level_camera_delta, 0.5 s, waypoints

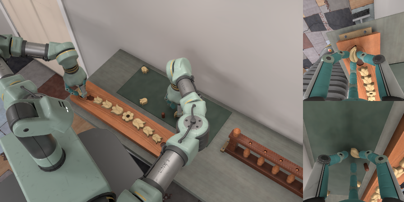R 35 1090 744, -1 100 0, -85 0 -52, 31, tips 0 -24 147, 21 12 147, -20 12 146. L -383 1081 843, 0 100 0, 36 1 93, 20, tips 0 17 147, 16 -10 147, -15 -9 147. Base. Camera 1134, -6 81 58, 100 7 0

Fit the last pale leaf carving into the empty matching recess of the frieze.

R500498498500500500499i500500500m500500500 L501502500500500500485t500495498i494505497m505503498 B500500500
